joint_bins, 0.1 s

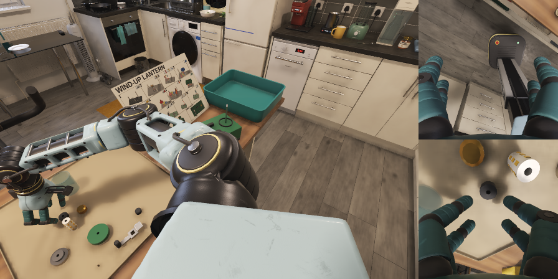R joints 63 47 -74 75 -108 73 103, 573 -298 51, 14 4 -99, -24 97 1, 38, tips 19 -27 132, 19 27 131, -19 27 131, -19 -27 131. L joints 125 68 -94 129 -61 104 -26, 329 227 344, 0 0 -100, 0 -100 0, 112, tips 19 66 131, 19 -66 131, -19 -66 131, -19 66 131. Torso joints 799. Base. Head -83 44. Camera 64 -82 623, 9 -71 -69, -99 -12 0

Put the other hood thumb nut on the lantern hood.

128 128 128 128 128 128 128 86 128 128 128 128 128 128 128 128 128 128 128 128 128 128 128 128 128 128 128 255 128 128 128 128 128 128 128 128 128 128 128 128 128 128 128 128 128 128
